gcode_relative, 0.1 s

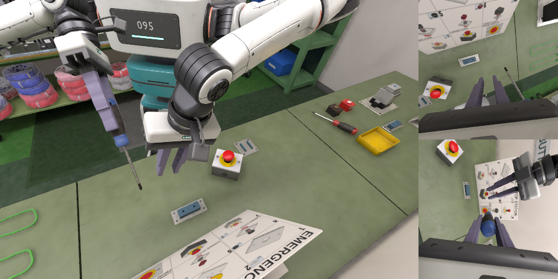R 458 34 343, 55 43 -72, 68 26 68, 35. L 495 155 260, 4 -31 -95, 50 -82 29, 26. Base. Camera 710 280 638, -65 -9 -76, -17 98 3

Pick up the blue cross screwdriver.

T1 G91 G1 X-0.1 Y0.4 Z0.2 A0.0 B0.0 C0.0 S0.0
T2 G91 G1 X0.0 Y0.7 Z0.0
M100 (base) -0.2 0.0 1.9
